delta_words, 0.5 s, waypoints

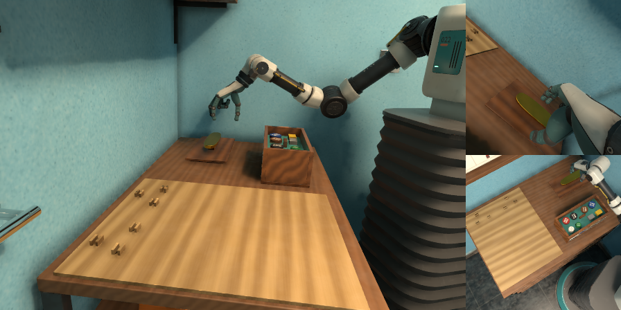R -16 248 1173, -1 100 -3, -100 -1 -3, 68, tips 15 6 125, 23 89 126, 6 89 126, -10 40 66, -21 39 59. Base. Camera 395, 2 32 95, 100 -5 0

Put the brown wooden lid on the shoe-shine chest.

R left 45 down 46 away 31 tipaway 2 cw 8 tipright 1 open 4t500498500i500502500m500502500r500500500l500500500
